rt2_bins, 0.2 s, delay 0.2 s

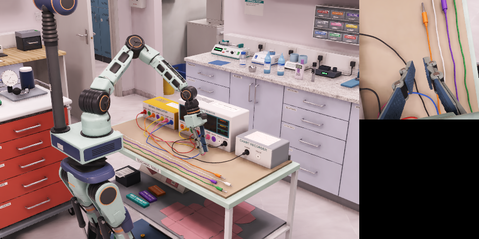R 457 -265 106, 3 -33 -94, -100 -9 0, 22. Base. Camera -983 -1633 1036, 64 68 -36, 73 -69 0

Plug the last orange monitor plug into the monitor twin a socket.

0 119 96 115 128 130 126 215 128 128 128
